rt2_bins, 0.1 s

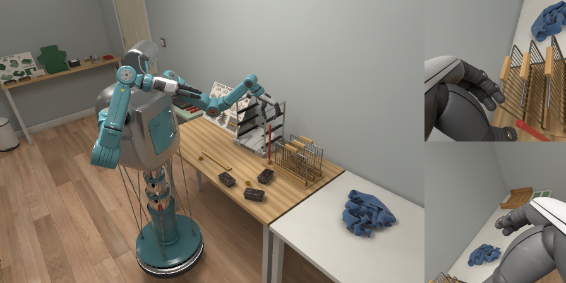R 419 -197 1459, 35 80 -49, 92 -39 1, 96, tips 15 -12 123, 21 106 124, 4 106 125. L 599 344 1105, 4 -6 -100, -98 -19 -3, 33, tips 15 -22 124, 23 -71 125, 6 -71 125. Base. Camera 952 -1103 1871, -38 76 -52, 91 40 -8

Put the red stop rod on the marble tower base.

0 128 128 128 128 128 128 0 128 128 128 128 128 128 128 128 128 128 127 125 131 129 122 166 128 128 128 128 128 128 128 128 128 128 128 128
